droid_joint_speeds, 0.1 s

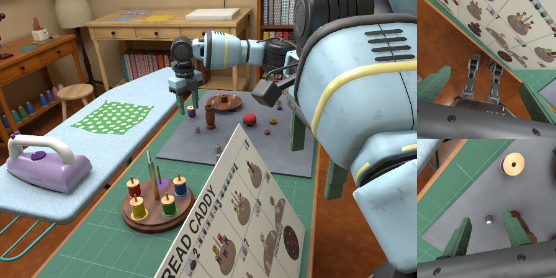R joints -41 106 78 67 93 -98 -129, 488 -629 91, 0 1 -100, -85 -52 0, 50. L joints 144 18 -64 102 -59 115 -83, 362 54 299, 0 0 -100, 0 -100 0, 110. Torso joints 355. Base. Camera 560 422 592, -11 -85 -52, -98 17 -7

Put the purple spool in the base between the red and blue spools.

[-0.01, 0.15, -0.13, -0.97, -0.01, 0.07, -0.23, 0.54, 0.00, 0.00, 0.00, 0.00, 0.00, 0.00, 0.00, 0.00, 0.000, 0.000, 0.000, 0.00]
